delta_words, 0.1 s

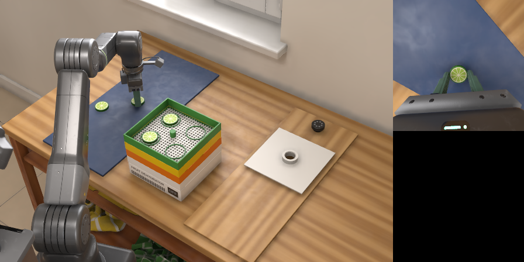R -257 1321 1590, 0 100 0, 13 0 -99, 44. Base. Camera 1352, -3 68 73, 100 4 0

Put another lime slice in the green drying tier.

R right 5 up 34 near 6 tipaway 0 close 2 B500500500
